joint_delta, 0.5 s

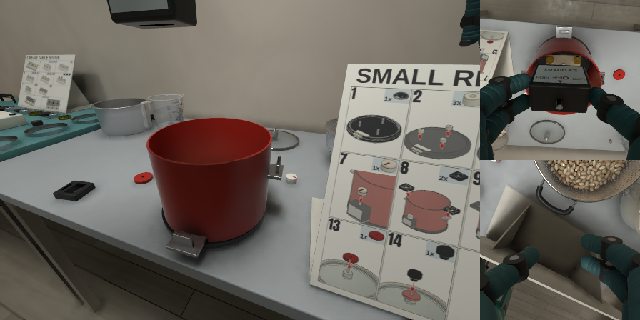R joints 83 86 -52 99 102 -104 118, 441 -372 301, -1 0 -100, 13 -99 0, 40, tips 0 -29 145, 12 28 146, -12 28 146. L joints 150 49 -113 109 -49 63 134, 387 31 341, 12 -6 -99, 44 90 0, 54, tips 0 36 145, 12 -36 146, -12 -36 147. Torso joints 474. Base. Head -8 29. Camera 196 -12 272, 87 -12 -48, -14 -99 0

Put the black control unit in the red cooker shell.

R499502501502501501501501t500500500i500500500m500500500 L501500500500500501501485t500493499i500506499m500506499 B493498520
